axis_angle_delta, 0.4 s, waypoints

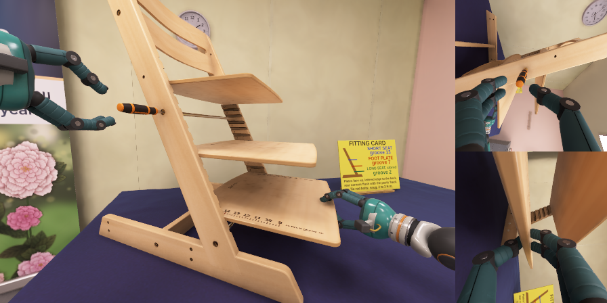R 682 -326 151, 89 45 2, -2 -2 100, 4, tips 0 -16 144, 12 4 146, -12 4 145. L 546 189 419, 88 -48 -5, 8 5 100, 37, tips 0 6 144, 12 -47 147, -12 -50 147. Base. Head -4 8. Camera 201 -7 360, 99 -7 -13, -7 -100 0

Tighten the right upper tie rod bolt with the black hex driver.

right position: -0.1 -0.3 0.0; rotation: -0.63 0.38 -0.68 0.2; gripper: 0.0; thumb: 0.0 2.9 -1.7; index: 0.0 -2.5 -1.5; middle: 0.0 -2.1 -1.2
left position: 0.0 0.0 0.0; gripper: 3.7; thumb: 0.0 0.0 0.0; index: 0.0 0.0 0.0; middle: 0.0 0.0 0.0
base: 0.0 0.0 0.0
